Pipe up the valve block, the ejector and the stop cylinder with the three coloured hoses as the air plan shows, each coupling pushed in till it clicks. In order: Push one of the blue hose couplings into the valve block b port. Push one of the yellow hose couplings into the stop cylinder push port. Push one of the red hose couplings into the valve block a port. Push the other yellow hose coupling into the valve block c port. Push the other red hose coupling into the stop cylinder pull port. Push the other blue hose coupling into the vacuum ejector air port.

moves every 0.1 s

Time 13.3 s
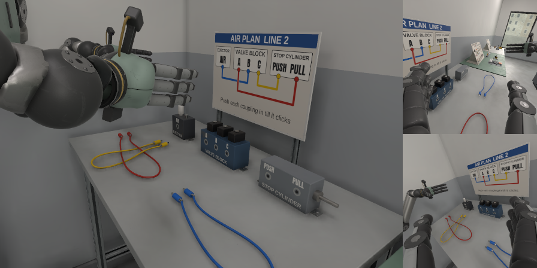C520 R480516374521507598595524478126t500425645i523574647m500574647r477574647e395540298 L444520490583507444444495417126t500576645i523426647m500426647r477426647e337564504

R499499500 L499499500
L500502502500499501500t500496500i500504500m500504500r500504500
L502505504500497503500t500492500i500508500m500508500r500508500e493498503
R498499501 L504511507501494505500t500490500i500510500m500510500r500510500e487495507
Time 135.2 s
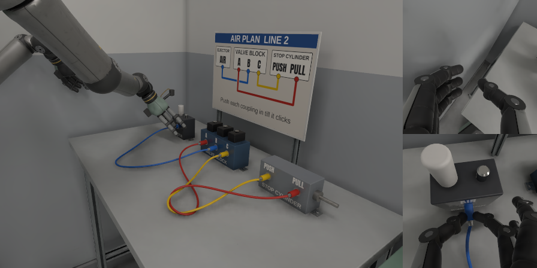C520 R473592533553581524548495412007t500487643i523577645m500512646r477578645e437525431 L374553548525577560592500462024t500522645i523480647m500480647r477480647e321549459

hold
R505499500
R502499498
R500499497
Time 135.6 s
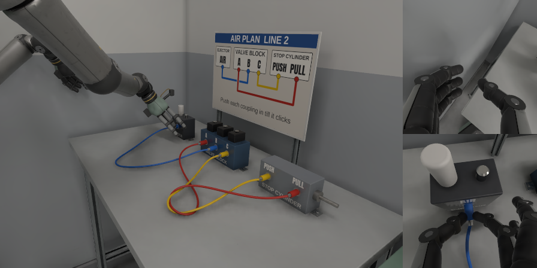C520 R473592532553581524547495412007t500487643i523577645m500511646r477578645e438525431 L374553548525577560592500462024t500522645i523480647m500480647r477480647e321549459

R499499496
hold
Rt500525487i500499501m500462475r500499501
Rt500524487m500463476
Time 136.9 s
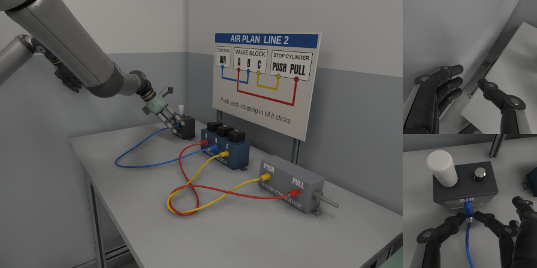C520 R472588531553581524547495412013t500483643i523578645m500514646r477578645e439527429 L374553548524577559592500462024t500522645i523480647m500480647r477480647e321549459

R484476486t500489501i500513493m500511500r500513493
R474474480t500487501i500516490m500513500r500514492
R466474476t500486501i500513491m500513500r500513491
R464477475t500486501i500512491m500513501r500510492
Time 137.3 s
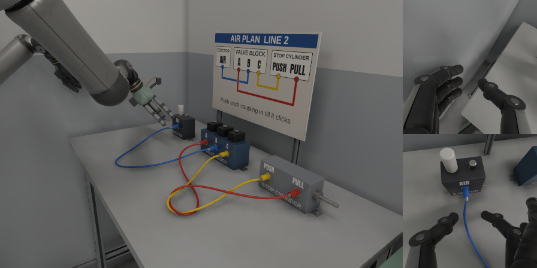C520 R460578523553581525548495412041t500470645i523595635m500529646r477594636e444530422 L374553548524577560592500462024t500522645i523480647m500480647r477480647e321549459

R468479477t500488500i500509494m500511500r500509492
R475484482t500493500r500506495
R484489488m500504500r500504497
R492494494
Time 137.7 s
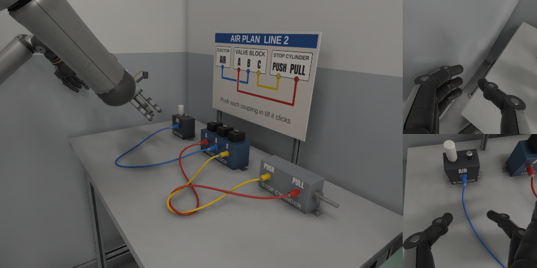C520 R450572517554581525547495412058t500461645i523602629m500537646r477602629e448530419 L374553548524577560593500462024t500522645i523480647m500480647r477480647e321549459

hold
hold
hold
hold
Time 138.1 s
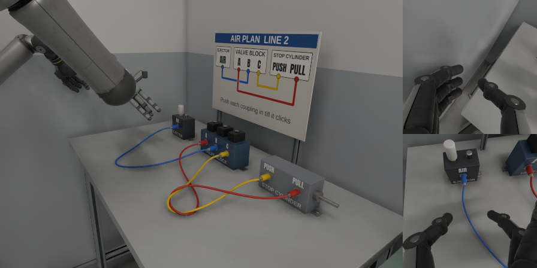C520 R450572517554581524547495412059t500461645i523602629m500538647r477602629e449530420 L374553548524577560593500462024t500522645i523480647m500480647r477480647e321549459

hold
hold
hold
hold
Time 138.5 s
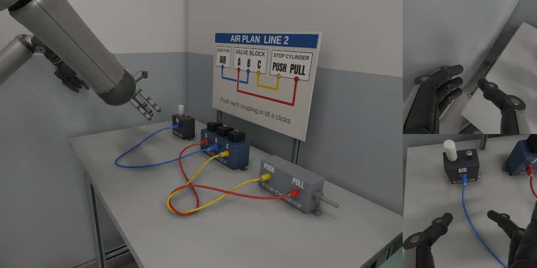C520 R450572517554581524547495412059t500461645i523602629m500538647r477602629e449530420 L374553548524577560593500462024t500522645i523480647m500480647r477480647e321549459

R500499498
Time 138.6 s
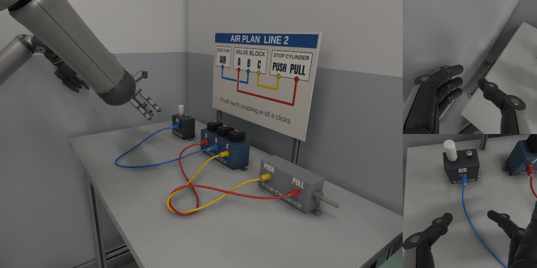C520 R450572517554581524547495412059t500461645i523602629m500538647r477602629e449530420 L374553548524577560593500462024t500522645i523480647m500480647r477480647e321549459

done
